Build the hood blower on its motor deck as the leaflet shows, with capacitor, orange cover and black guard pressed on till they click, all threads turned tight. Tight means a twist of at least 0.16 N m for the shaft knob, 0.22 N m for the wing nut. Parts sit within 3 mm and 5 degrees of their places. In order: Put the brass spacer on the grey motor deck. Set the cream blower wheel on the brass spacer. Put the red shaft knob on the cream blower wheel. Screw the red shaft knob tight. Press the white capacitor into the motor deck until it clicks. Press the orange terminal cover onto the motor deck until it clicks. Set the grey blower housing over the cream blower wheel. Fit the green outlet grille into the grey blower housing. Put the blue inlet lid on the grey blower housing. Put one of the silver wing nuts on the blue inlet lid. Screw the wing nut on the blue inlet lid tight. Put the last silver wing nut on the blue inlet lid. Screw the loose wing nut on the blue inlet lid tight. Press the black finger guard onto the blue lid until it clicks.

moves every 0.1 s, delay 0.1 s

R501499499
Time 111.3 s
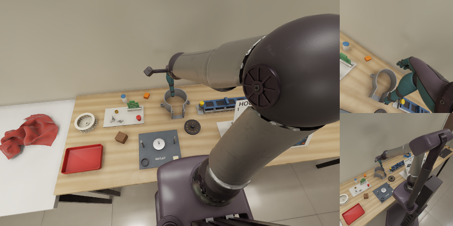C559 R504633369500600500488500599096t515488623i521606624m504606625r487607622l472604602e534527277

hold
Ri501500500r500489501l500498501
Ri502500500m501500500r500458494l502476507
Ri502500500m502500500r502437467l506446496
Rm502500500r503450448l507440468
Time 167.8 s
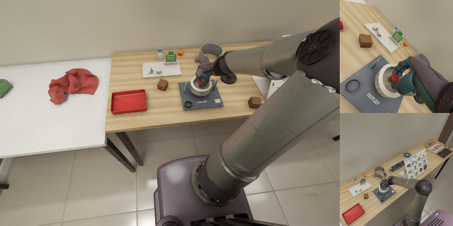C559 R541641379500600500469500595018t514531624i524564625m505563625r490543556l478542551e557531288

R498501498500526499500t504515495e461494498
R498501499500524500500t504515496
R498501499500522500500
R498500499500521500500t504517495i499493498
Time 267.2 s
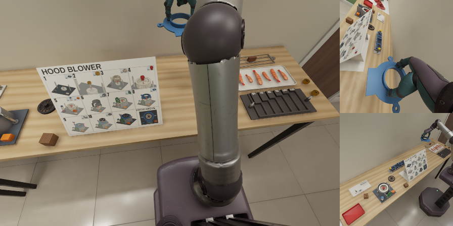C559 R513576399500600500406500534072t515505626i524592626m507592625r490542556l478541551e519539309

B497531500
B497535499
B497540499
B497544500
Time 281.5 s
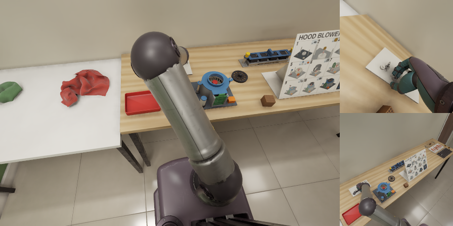C559 R503656412499600505481494598016t515530625i523560625m506561625r490540566l478539560e496553314

Rt501507498i500500499m500497499r500500499l501500499
Rt501513497i499496499m500495498r500500497l501500497
Rt501515496i499494498m500494497
Rt501509497i499496499m500496498r500500497l501500497
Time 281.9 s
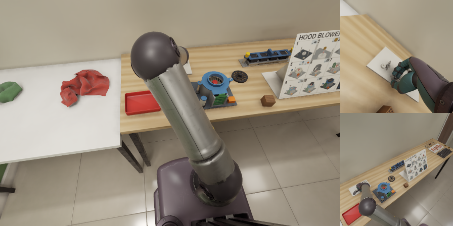C559 R503656412499600506481494598009t516535623i523560624m506558625r490540565l479539558e496553314

Rt501510497i499494498m500496498r500500497l501500498
Rl501500498
R501496499r500500497l500500498
R501492499t500510497m500496498l500500498
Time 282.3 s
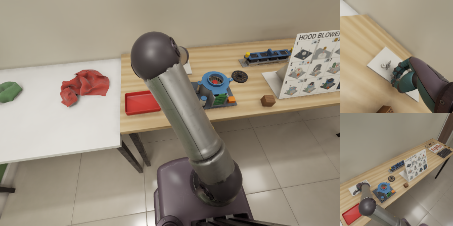C559 R503656412499600506481494598007t516536623i523559625m506557624r490540561l479539555e496553314

R501487499
R501483499i499493498r500501498l500501498
R501484499
R501486499
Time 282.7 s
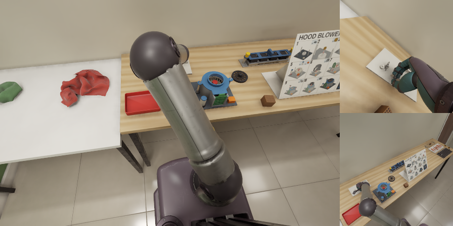C559 R503653412499600506481494598007t515536623i523559625m506557624r490540559l479540553e495552313

Ri499494498r500501499l500501499
hold
hold
Rm500496499r499501499l500501499
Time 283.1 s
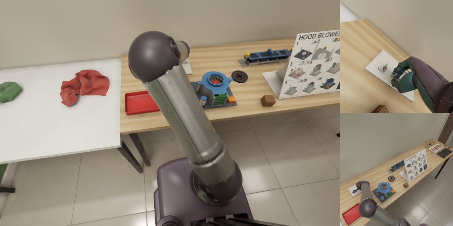C559 R503649412499600506481494598007t515536623i523559625m506557624r490541557l478541552e495551311

hold
hold
R502491499
R504481499
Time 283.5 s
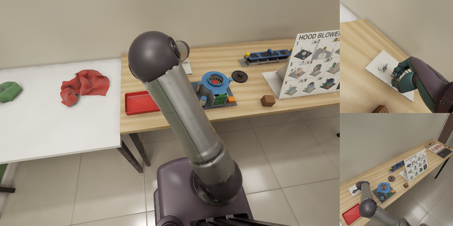C559 R503649412499600506481494598007t515536623i523559625m506557625r490542556l478542551e495551311

R509466497501498500500e502489486
R517456493500496500500
R530453487500493500500
R544456482500491500500
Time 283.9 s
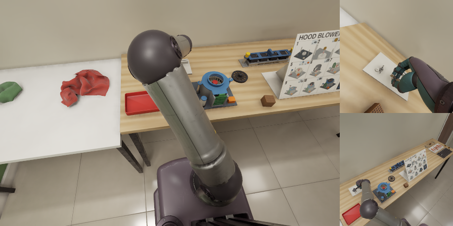C559 R505641412499600506479494598007t515536623i523559625m506557625r490542556l478542551e496548307

R557466478500489500500
R564476475500487500500e541480494
R567487473500485500500e539486500
R568494472500485500500
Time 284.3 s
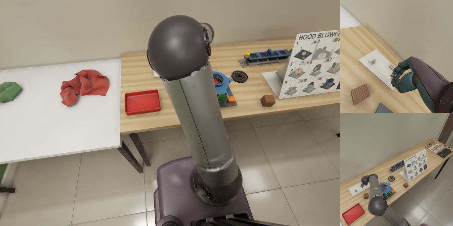C559 R521629406499600506468494595007t515536623i523559625m506557625r490542556l478542551e508539303

R568497472500485500500
R568499472500485500500
R568499473500485500500
R569500473500485500500e530506521
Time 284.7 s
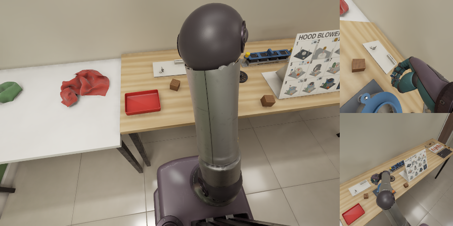C559 R543627397498600506452494588007t515536623i523559625m506557625r490542556l478542551e520536305

R567501473499486500500e529510524
R564503474499486500500t502510497r500501500e530512525
R554504478499488500500e529512523
R544505482500490501500e525511519
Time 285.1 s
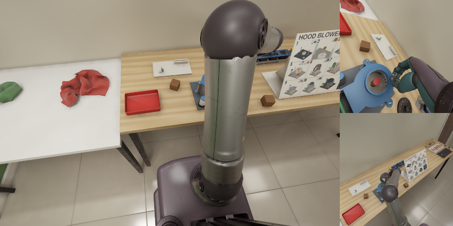C559 R565627388497600505438494579007t515536623i523559625m506557625r490542556l478542551e530539311

R530506487
R518506491500496500500
R509504495
hold
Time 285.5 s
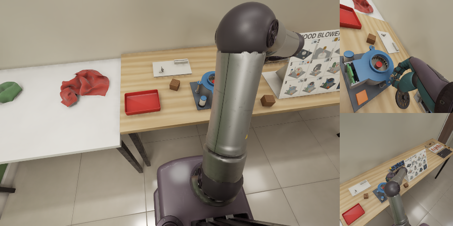C559 R577629383496600505432494573007t516536623i523559625m506557625r490543556l478542551e537542316

hold
hold
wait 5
R500505500
R500509500
